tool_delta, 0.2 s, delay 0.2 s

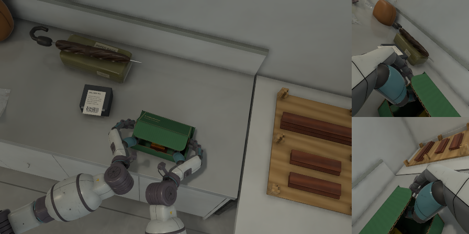R 150 1212 451, -9 46 88, 100 2 9, 27, tips 22 36 153, 30 85 154, 6 82 155. L -48 1211 513, 57 47 67, 78 -3 -63, 24, tips 21 -36 153, 30 -81 154, 6 -80 154. Base. Camera 1342, 8 90 42, 100 -9 0

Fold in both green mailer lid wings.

R483489464505482493503t499496500i500499500m500502500 L482512464495482506506t500503500i500498500m500496500 B500500500
